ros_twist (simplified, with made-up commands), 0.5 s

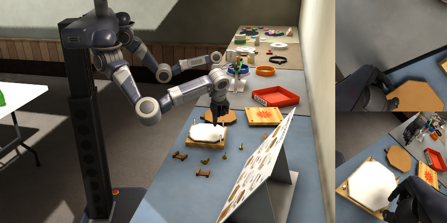R 527 -233 975, -4 -19 -98, 19 96 -20, 10, tips 15 29 124, 16 64 126, 6 43 74, -10 40 66, -22 39 60. L 583 140 912, -3 -83 -55, -2 -55 83, 6, tips 15 -31 124, 16 -62 125, 7 -43 75, -10 -40 66, -22 -39 60. Base. Camera 394 -1524 1658, -5 90 -44, 100 3 -5

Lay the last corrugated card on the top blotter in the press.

right_twist: {linear: {x: -0.002, y: -0.001, z: 0.000}, angular: {x: 0.00, y: 0.00, z: 0.00}}
right_gripper: {position: 0.010}
right_thumb: {thumb_x: 0.000, thumb_y: 0.000, thumb_z: 0.000}
right_index: {index_x: 0.000, index_y: 0.000, index_z: 0.000}
right_middle: {middle_x: 0.000, middle_y: 0.000, middle_z: 0.000}
right_ring: {ring_x: 0.000, ring_y: 0.000, ring_z: 0.000}
right_little: {little_x: 0.000, little_y: 0.000, little_z: 0.000}
left_twist: {linear: {x: -0.004, y: -0.030, z: -0.066}, angular: {x: -0.04, y: 0.00, z: 0.02}}
left_gripper: {position: 0.007}
left_thumb: {thumb_x: 0.000, thumb_y: 0.000, thumb_z: 0.000}
left_index: {index_x: 0.000, index_y: 0.000, index_z: 0.000}
left_middle: {middle_x: 0.000, middle_y: 0.000, middle_z: 0.000}
left_ring: {ring_x: 0.000, ring_y: 0.000, ring_z: 0.000}
left_little: {little_x: 0.000, little_y: 0.000, little_z: 0.000}
cmd_vel: {linear: {x: 0.000, y: 0.000}, angular: {z: 0.000}}
